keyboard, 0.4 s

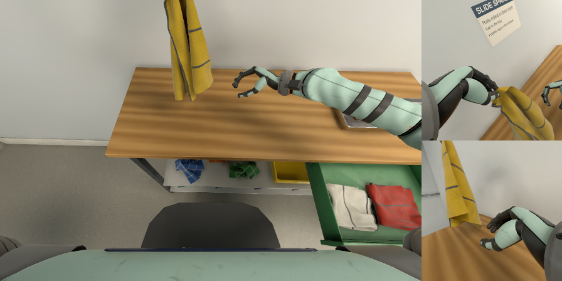R 84 364 369, -81 56 -18, -34 -21 92, 25, tips 13 21 105, 18 58 105, 4 58 105. L -79 112 394, 38 92 11, -35 25 -90, 0, tips 14 -37 103, 19 -46 105, 4 -45 104. Base. Head 0 55. Camera 1355, 0 88 47, 100 0 0

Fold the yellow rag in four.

R> x1
